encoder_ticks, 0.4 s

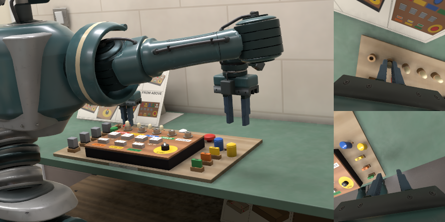R joints 118 74 -122 116 -86 83 -131, 384 -350 162, -1 -1 -100, -17 -99 1, 40. L joints 71 21 -74 48 71 -85 31, 609 212 36, 0 0 -100, 9 -100 0, 13. Torso joints 375. Base. Camera -730 -902 530, 79 55 -26, 55 -83 -9
3388,2893,662,3370,1072,2993,561,40,2857,2286,1202,2594,2855,1085,2396,13,375,0,0,2048

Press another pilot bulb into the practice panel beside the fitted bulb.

3388,2893,662,3370,1072,2992,561,40,2899,2313,1192,2662,2884,1039,2436,10,375,0,0,2048
